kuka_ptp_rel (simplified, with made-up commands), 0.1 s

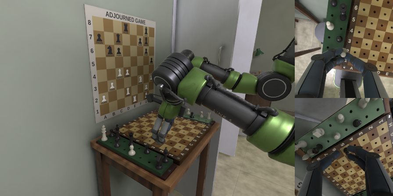R joints -10 17 95 -22 -84 -145, 593 -164 64, -9 3 -100, -88 47 9, 17, tips 0 -18 145, 12 16 147, -12 16 146. L joints 1 -3 117 39 -95 97, 490 158 61, 26 2 -96, 5 -100 -1, 0, tips 0 9 144, 12 -10 146, -12 -5 144. Torso joints 609. Base. Camera 263 560 327, 55 -79 -28, -82 -57 0

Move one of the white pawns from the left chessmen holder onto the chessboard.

R: PTP_REL {A1 1.10, A2 -0.25, A3 -0.24, A4 1.34, A5 0.83, A6 -1.75}
R: GRIP(17.0)
L: PTP_REL {A1 -1.30, A2 -0.12, A3 -0.86, A4 -0.47, A5 1.52, A6 0.36}
L: SET_thumb({thumb_x 0.0, thumb_y 1.1, thumb_z 1.0})
